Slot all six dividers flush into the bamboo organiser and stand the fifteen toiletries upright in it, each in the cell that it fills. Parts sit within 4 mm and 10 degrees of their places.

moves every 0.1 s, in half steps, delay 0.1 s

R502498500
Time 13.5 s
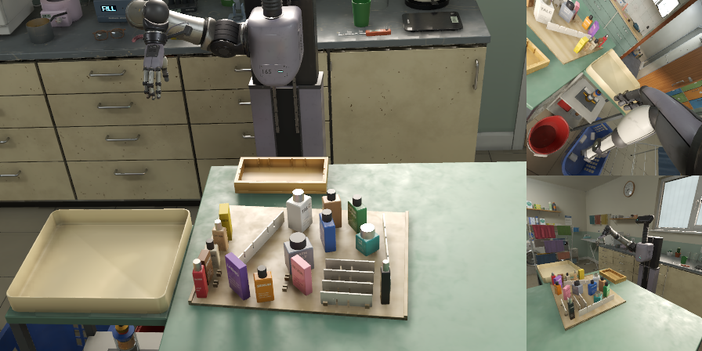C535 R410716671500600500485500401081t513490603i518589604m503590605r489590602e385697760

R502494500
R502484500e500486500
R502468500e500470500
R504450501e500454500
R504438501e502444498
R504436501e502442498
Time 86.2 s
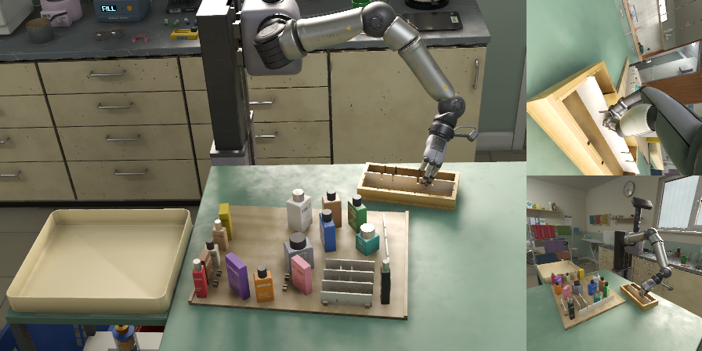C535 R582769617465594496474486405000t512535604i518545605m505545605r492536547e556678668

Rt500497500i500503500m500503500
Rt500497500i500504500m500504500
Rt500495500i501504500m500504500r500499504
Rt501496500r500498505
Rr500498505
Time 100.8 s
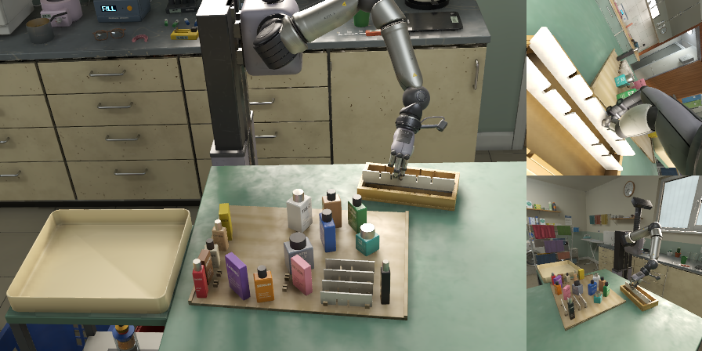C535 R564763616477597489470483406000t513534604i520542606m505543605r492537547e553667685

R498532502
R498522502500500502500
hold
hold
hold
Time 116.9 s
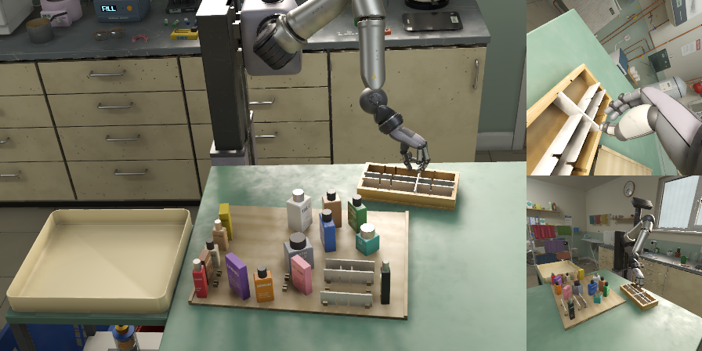C535 R572755611502598480587489452012t513527605i520552606m505552605r492534555e545655672

R421480351507568495500
R421490351507568495500
R421494351507568495500
R419498351505568493500
R419498351503568492500
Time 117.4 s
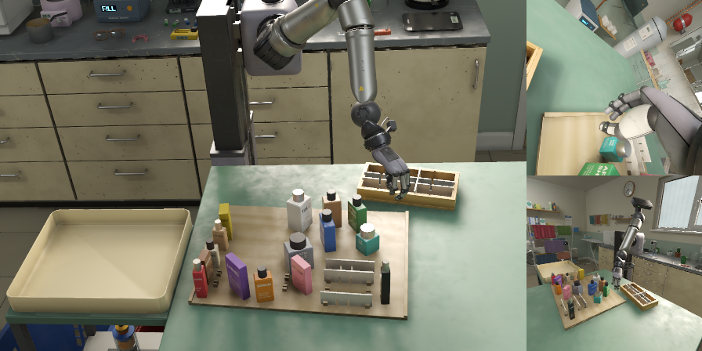C535 R555752579497599487553490416012t513528605i520552606m505552605r492534555e536653652

R419500351503568492500
R421504351501568492500
R422510354501566492500
R425518362499564492500
R439530389499552492500
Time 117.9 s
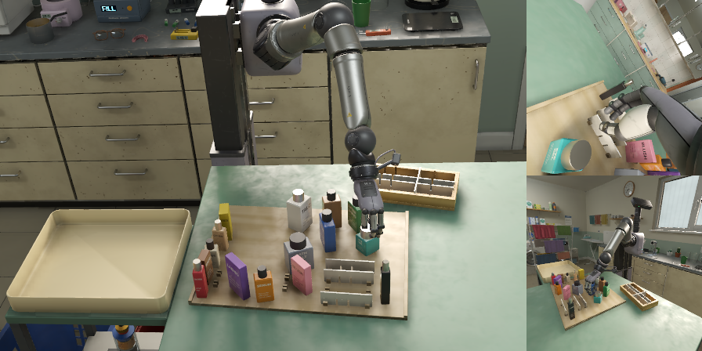C535 R538753547497600491506491401012t513528605i520552606m505552605r492534555e527662633

R456536420499538494500
R479528456
hold
R498502498498502500500
hold
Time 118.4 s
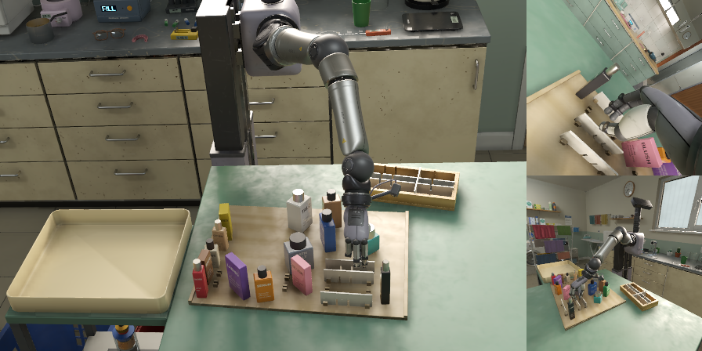C535 R531759533499600492484492402012t513528605i520552606m505552605r492534555e522677623

hold
hold
R500520502t500499500
R499540504
R499556504
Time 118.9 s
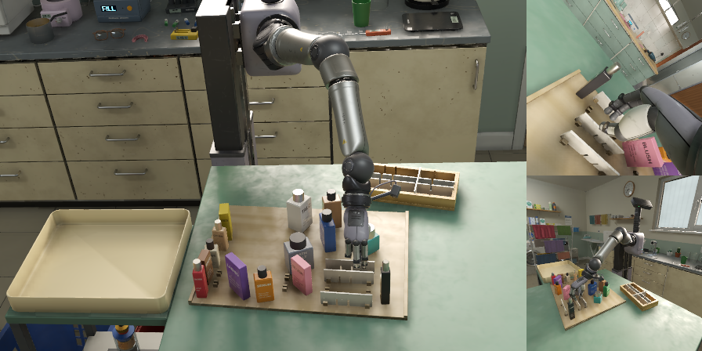C535 R531761533498600491484491402012t513527605i520552606m505552605r492534555e523677623

R500554502
R500538502
hold
hold
hold
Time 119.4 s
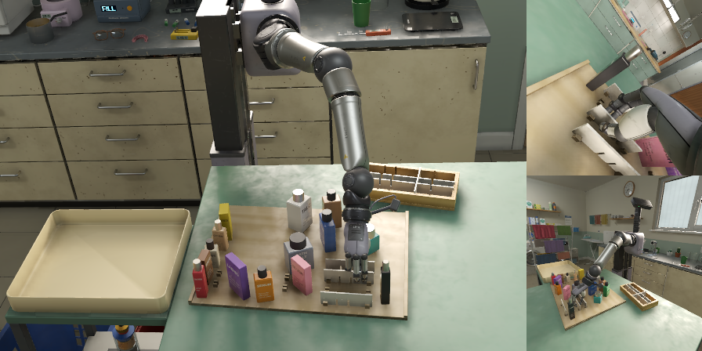C535 R531769533498600491484491402013t513527605i520552606m505552605r492534555e524685622

Rt500505500i500495500m500495500
Rt500506500i500494500
Rt500506500i500494500m500494500
Rt500506500i499493500m500494500
Rt500504499i499496499m500498499
Rt501515494i498493497m499494496r500500499
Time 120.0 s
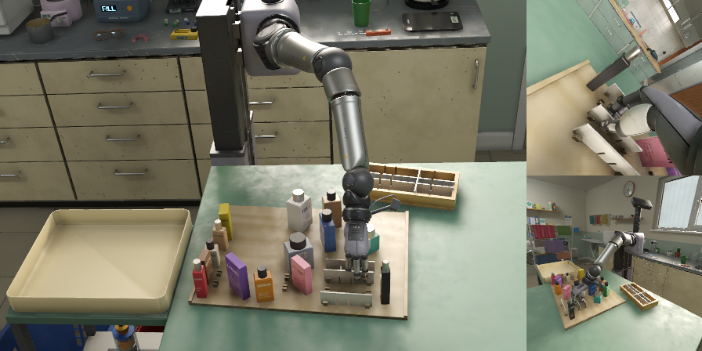C535 R531769533499600491484491402001t513532605i520546606m505546606r492534555e524685622

Rt504529484i497487493m499488492r500500497
Rt506536477i495482490m499483489
Rr500500498
Rt505534478r500500498
R500494502r500500498
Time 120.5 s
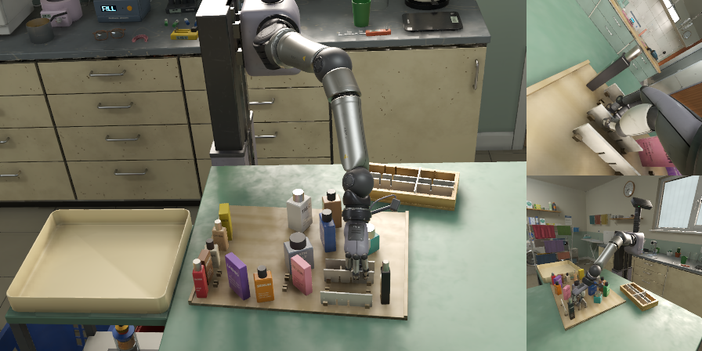C535 R531769533499600491484491402000t513535604i521544605m504545605r492534552e524685622

R500476502r500500498
R503454507500498500500
R514424525500490500500r500500498
R528404549500478500500
R548408581500464500500
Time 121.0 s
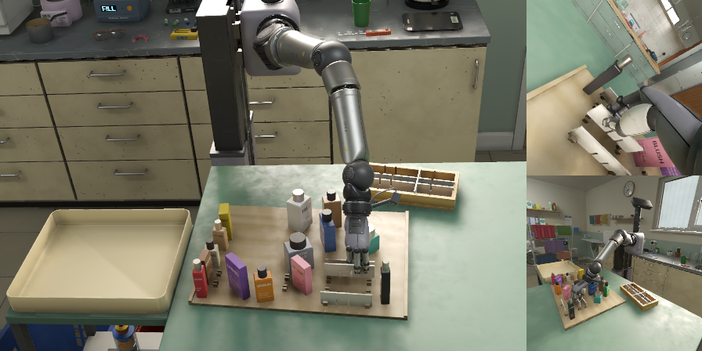C535 R532763534499600492485491401000t513535604i521544605m504545605r492534550e524679623

R564426608500452500500r500501498
R575452626500444502500
R582470633500438502500
R585486635500436500500
R587494636500436500500e504452551
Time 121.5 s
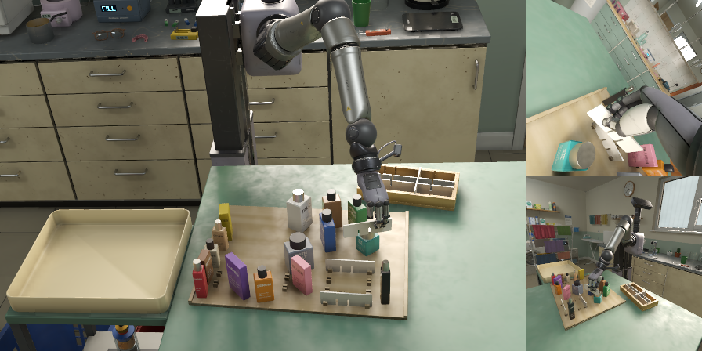C535 R545749556501600491519491402000t513535604i521544605m504545605r492535547e525657636

R587498638502436500500e508462548
R587500638502436500500
R587500638502436500500
R587502638502436498500
R585504637502436498500
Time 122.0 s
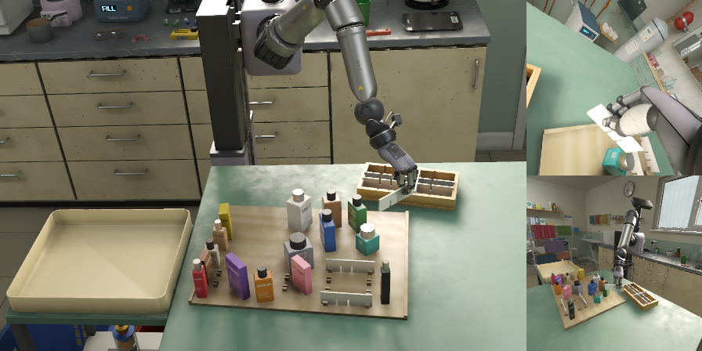C535 R564748584505600492562491422000t513535604i521544605m504545605r492535547e527648647

R585510635502436500500t505533479i494481490m499484490r500501500
R582520633500438500500
R577532624500442500500
R559544597500456498500
R540548565502470498500
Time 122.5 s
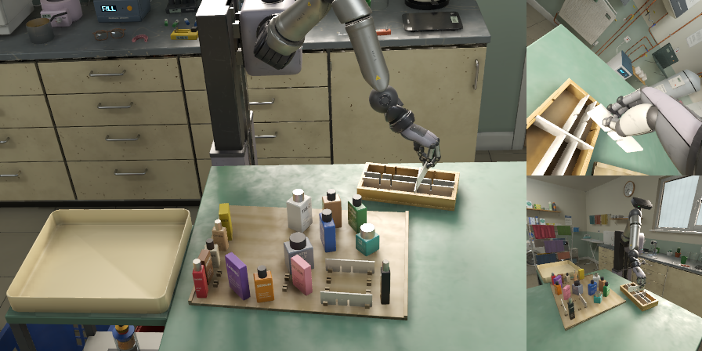C535 R582751613508600495590491458000t513535604i520544605m506545605r492536547e530647653

R521536534
hold
R501504504500498500500
R498498502
hold
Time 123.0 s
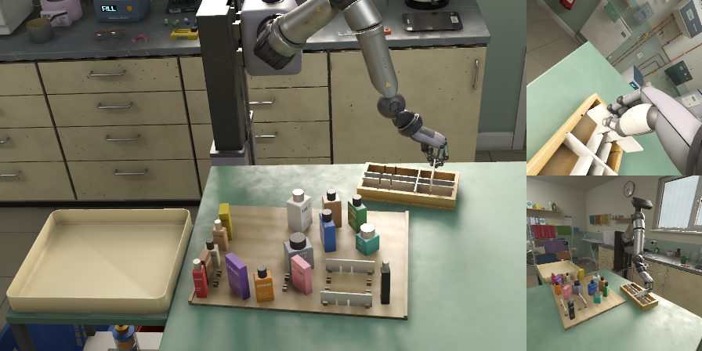C535 R587758621509600498595491470000t513535604i520544605m506545605r492536547e536652653

hold
R500506502499502496500
R500516502499502494500
R500522502499502494500
R500524502
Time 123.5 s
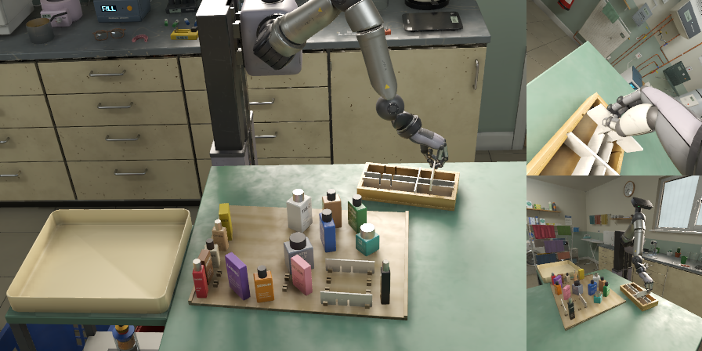C535 R587760621510599497595489470000t513535604i520544605m506545605r492536547e537653653

R498516502
hold
R495502503
R495502503
hold
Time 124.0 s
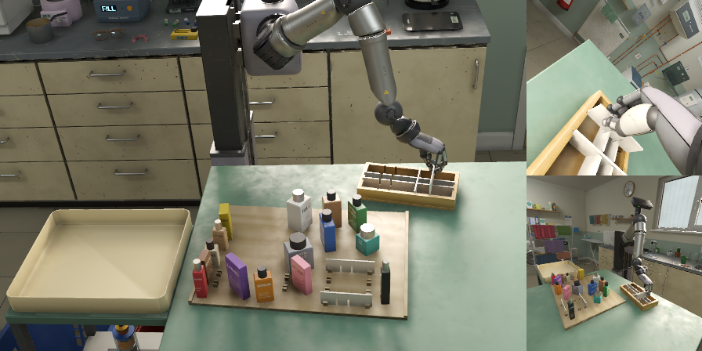C535 R587763621512599497594488469000t513535604i520544605m506545605r492536547e539656653

R495500503
hold
hold
R498500502
R500500502
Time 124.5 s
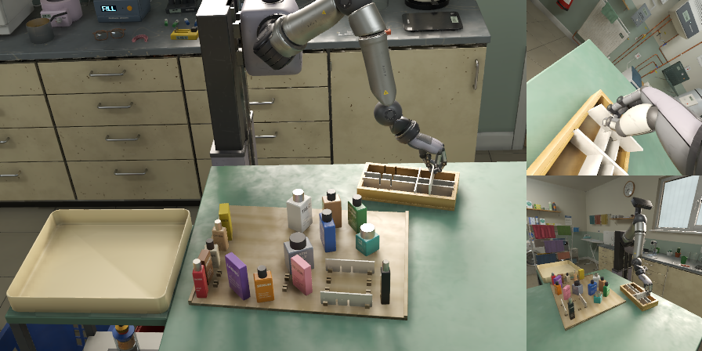C535 R587763621512599497594488469000t513535604i520545605m506545605r492536547e539656654

hold
R500500502
hold
hold
hold
R500510502e511512506
